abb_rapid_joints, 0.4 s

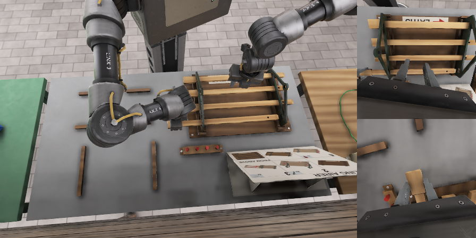R joints 82 27 -115 123 -69 -21 117, 370 -194 69, 0 0 -100, -91 41 0, 35. L joints 107 6 -111 116 -69 17 161, 389 80 228, -14 11 -98, 60 80 0, 36. Torso joints 835. Base. Camera 636 -341 920, -31 19 -93, 48 88 2
T_ROB_R: MoveAbsJ [81.7,27.3,-115.0,123.1,-69.1,-21.4,117.5], vmax, fine, tool0;
T_ROB_R: g_MoveTo 35.2;
T_ROB_L: MoveAbsJ [107.1,5.9,-111.2,116.3,-68.5,16.7,161.2], vmax, fine, tool0;
T_ROB_L: g_MoveTo 36.0;
Set_torso [834.8];
Set_base [0.0,0.0,0.0];

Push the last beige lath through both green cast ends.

T_ROB_R: MoveAbsJ [81.6,23.2,-113.6,119.6,-69.6,-19.8,118.5], vmax, fine, tool0;
T_ROB_R: g_MoveTo 25.6;
T_ROB_L: MoveAbsJ [107.1,5.8,-111.2,116.3,-68.6,16.7,161.3], vmax, fine, tool0;
Set_base [-0.1,0.0,0.0];
